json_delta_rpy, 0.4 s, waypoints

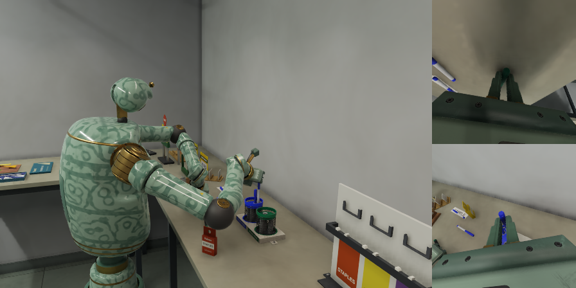R 594 -88 1051, 69 51 -51, 59 -81 0, 10. L 403 181 867, 8 49 -87, -99 16 0, 13. Base. Camera -71 -1351 1540, 34 91 -23, 94 -35 1

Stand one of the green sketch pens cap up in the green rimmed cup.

{"right": {"position": {"x": 0.2, "y": -0.4, "z": -49.1}, "grip": 0.07}, "left": {"position": {"x": 0.0, "y": 0.1, "z": 0.0}, "grip": 0.08}}
